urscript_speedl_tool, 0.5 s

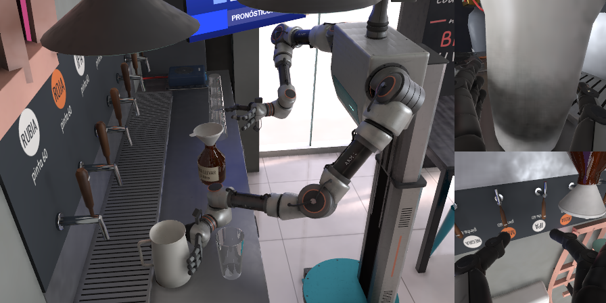R -12 807 1608, -93 -10 -35, 35 0 -94, 54, tips 0 -37 145, 23 103 129, 0 35 147, -23 102 129. L -199 929 929, -59 0 -81, -81 0 59, 126, tips 0 73 145, 23 -72 147, 0 -72 146, -23 -72 146. Base. Camera 1008, -2 53 85, 100 4 0

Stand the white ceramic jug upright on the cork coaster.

speedl(in_tool([0.000, 0.000, 0.000, 0.00, 0.00, 0.00]), a=5) # right
rq_move(145) # right
set_thumb([0.000, 0.000, 0.000]) # right
set_index([0.000, 0.000, 0.000]) # right
set_middle([0.000, 0.000, 0.000]) # right
set_ring([0.000, 0.000, 0.000]) # right
speedl(in_tool([0.059, 0.004, -0.128, 0.00, 0.00, 0.00]), a=5) # left
rq_move(0) # left
set_thumb([0.000, 0.000, 0.000]) # left
set_index([0.000, 0.000, 0.000]) # left
set_middle([0.000, 0.000, 0.000]) # left
set_ring([0.000, 0.000, 0.000]) # left
set_base([0.000, 0.000, 0.000])
